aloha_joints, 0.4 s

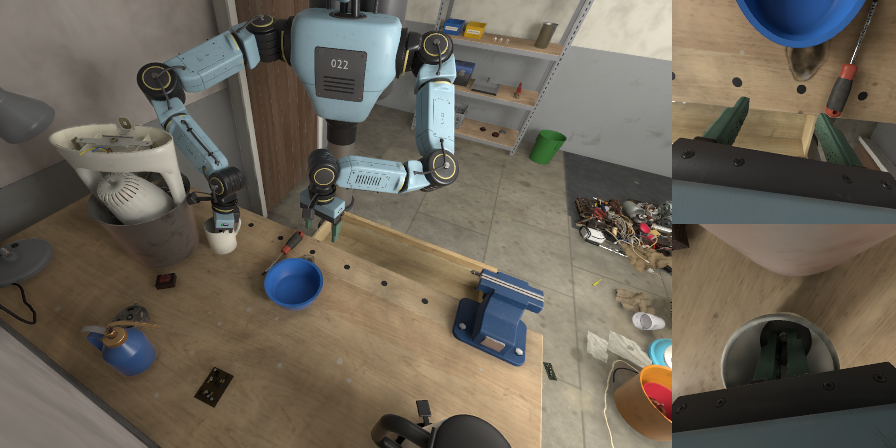R joints 74 44 -114 100 54 -68 130, 420 -288 196, 15 -25 -96, -86 -52 0, 9. L joints 49 14 -69 96 -129 102 48, 389 22 275, 0 0 -100, -38 -92 -1, 80. Torso joints 467. Camera 969 153 882, -71 -11 -70, -20 98 5
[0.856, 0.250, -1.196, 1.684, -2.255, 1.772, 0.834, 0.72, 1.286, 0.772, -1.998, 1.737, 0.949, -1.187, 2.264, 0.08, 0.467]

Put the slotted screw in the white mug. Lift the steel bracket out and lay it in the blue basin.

[0.856, 0.250, -1.196, 1.684, -2.255, 1.772, 0.834, 0.72, 1.286, 0.772, -1.997, 1.737, 0.950, -1.187, 2.262, 0.18, 0.467]
